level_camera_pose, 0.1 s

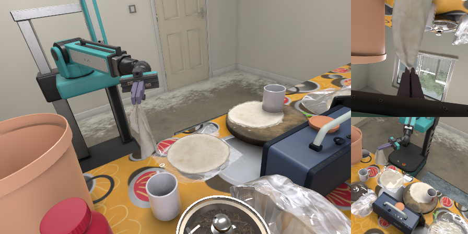R -145 239 546, 7 2 -100, 100 0 7, 2. Camera 1246, -6 50 87, 99 12 0
R464560386507502400600500507002

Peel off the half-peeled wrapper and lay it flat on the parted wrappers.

R464560386507502400600500507000
